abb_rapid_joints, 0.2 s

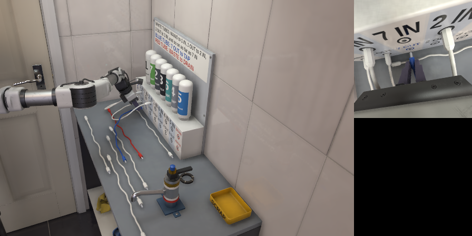R joints 27 94 -102 87 68 -66 69, 889 158 54, 47 0 -88, 0 -100 0, 12. Torso joints 644. Base. Camera 421 -1169 856, 40 75 -52, 90 -44 5
MoveAbsJ [26.5,94.0,-102.0,87.5,67.9,-65.8,68.6], vmax, fine, tool0;
g_MoveTo 11.6;
Set_torso [644.1];
Set_base [0.0,0.0,0.0];

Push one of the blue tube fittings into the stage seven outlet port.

MoveAbsJ [25.9,93.5,-101.9,85.5,68.2,-65.5,67.3], vmax, fine, tool0;
g_MoveTo 0.4;
Set_base [-0.2,-0.1,0.0];
